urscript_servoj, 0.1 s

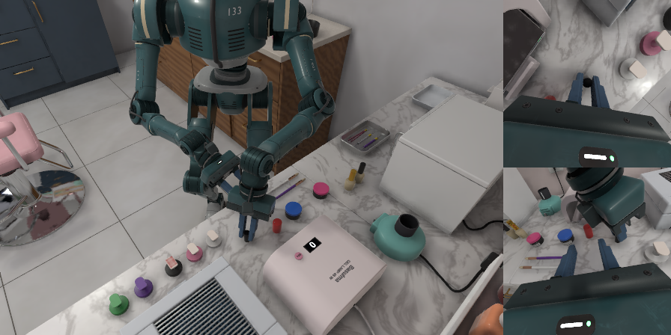R joints 33 7 -51 86 -142 33 -9, 535 130 72, 53 77 -35, 82 -57 0, 41. L joints 58 19 -55 64 -133 76 17, 637 143 28, 32 -10 -94, -29 -96 0, 16. Torso joints 340. Camera 1078 203 714, -71 -7 -71, -9 100 -1
servoj([0.5705, 0.1284, -0.8829, 1.5029, -2.4739, 0.5688, -0.1601]) # right
rq_move(161) # right
servoj([1.0190, 0.3343, -0.9610, 1.1120, -2.3154, 1.3314, 0.2917]) # left
rq_move(218) # left
set_torso([0.340])

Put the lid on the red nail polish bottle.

servoj([1.0250, 0.3373, -0.9593, 1.1208, -2.3121, 1.3423, 0.2947]) # left
rq_move(228) # left
